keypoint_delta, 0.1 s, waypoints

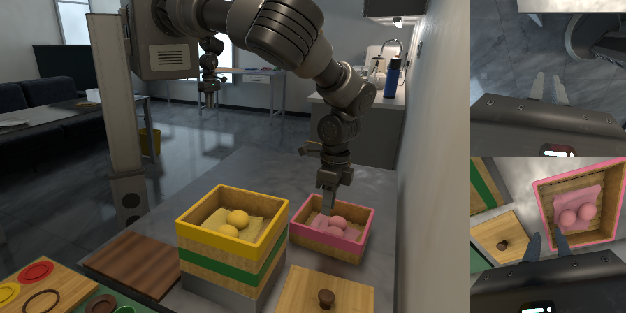R 232 405 653, -1 100 0, 53 0 85, 28. L -127 327 1483, -1 100 0, -65 -1 -76, 16. Base. Camera 548, 0 38 93, 100 1 0

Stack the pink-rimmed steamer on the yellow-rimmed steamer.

R499526498501501500501500500 L499500500 B500500500
